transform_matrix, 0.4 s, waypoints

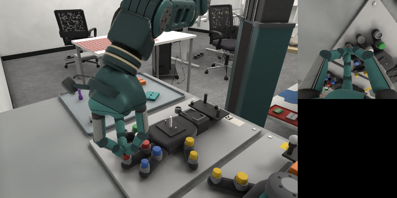R 301 559 72, 0 0 -100, -64 -77 0, 1, tips 0 -9 153, 7 4 153, -8 5 153. Base. Camera 211 845 332, 12 -88 -47, -99 -12 -3
matrix: 0.772 -0.636 0.000 0.301 -0.636 -0.772 -0.002 0.559 0.001 0.002 -1.000 0.072; gripper: 0.001; thumb: 0.000 -0.009 0.153; index: 0.007 0.004 0.153; middle: -0.008 0.005 0.153
base: 0.000 0.000 0.000

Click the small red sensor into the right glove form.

matrix: 0.771 -0.636 0.000 0.301 -0.636 -0.771 -0.003 0.559 0.001 0.002 -1.000 0.070; gripper: 0.000; thumb: 0.000 -0.003 0.150; index: -0.001 -0.001 0.150; middle: -0.002 0.000 0.150
